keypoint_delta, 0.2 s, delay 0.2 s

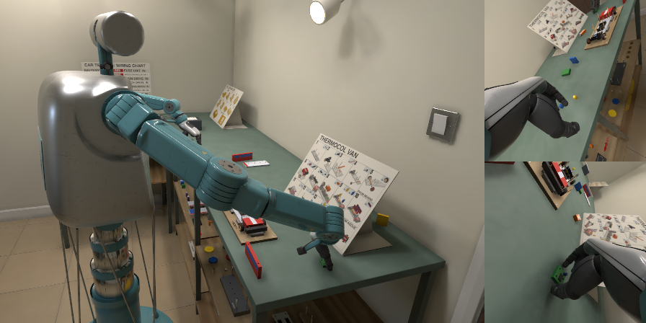R 264 585 779, 34 94 4, -11 0 99, 27, tips 15 18 124, 15 76 126, 6 44 74. L -218 488 1438, -1 100 -2, -97 -1 23, 25, tips 15 -19 124, 15 -75 126, 6 -43 74. Base. Camera 600, 1 35 94, 100 -4 0

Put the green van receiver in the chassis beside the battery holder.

R500503500497500526503500473t501515500i501485500m500500499 L501500500495500501503500499t500500500i500500500m500500500 B500500500
